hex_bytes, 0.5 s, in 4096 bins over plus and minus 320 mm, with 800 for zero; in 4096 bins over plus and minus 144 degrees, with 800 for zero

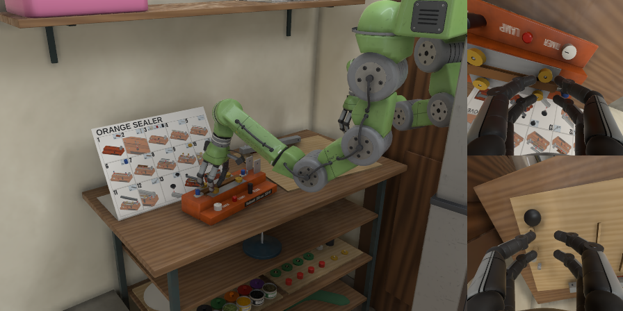R 467 581 1646, 0 100 0, -93 0 -36, 28, tips 18 -22 146, 18 22 146, -18 22 147, -18 -22 147. L -79 620 1272, -23 97 12, -47 0 -88, 28, tips 19 22 147, 18 -22 146, -18 -22 147, -18 22 147. Base. Camera 716, 0 38 92, 100 1 0

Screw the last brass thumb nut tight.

800800800800800800C718008008008008008008008008008008008008188118457D27EA76AC82800800800800800800800800800800800800800800800
